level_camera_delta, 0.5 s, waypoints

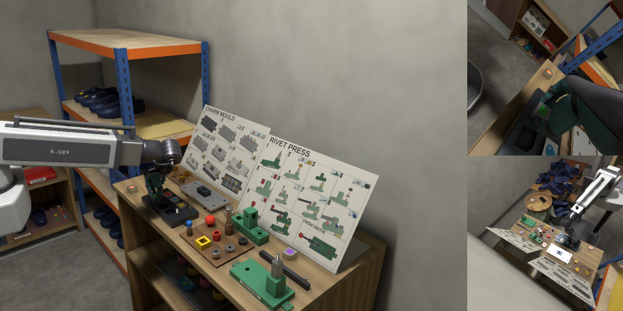R -277 656 1120, 2 100 0, -65 1 76, 28, tips 16 26 122, 24 68 123, 6 68 123, -8 29 65, -17 31 57. Base. Camera 704, 0 40 91, 100 -1 0

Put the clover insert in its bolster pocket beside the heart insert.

R500510500500500500485t500514496i499493499m500494498r500500499l500500501 B500500500
